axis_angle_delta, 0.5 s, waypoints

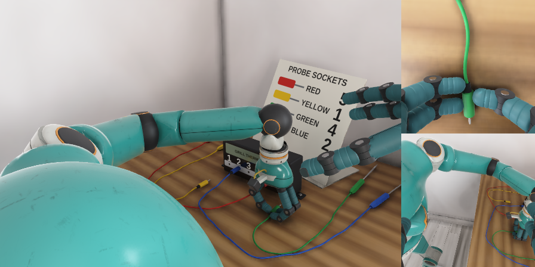R 331 -60 354, -24 87 -42, 94 32 13, 126, tips 0 -75 146, 12 74 147, -12 74 147. L 512 219 -1, 0 0 -100, -14 99 0, 7, tips 0 13 130, 12 -11 131, -12 -11 131. Camera -27 -306 545, 51 76 -41, 81 -58 -6

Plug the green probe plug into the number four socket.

right position: 0.1 0.0 0.0
left position: 0.0 0.1 -0.2; rotation: 0.31 0.94 0.13 0.2; gripper: 0.0; thumb: 0.0 -1.4 -0.9; index: 0.0 1.1 -0.6; middle: 0.0 1.1 -0.6
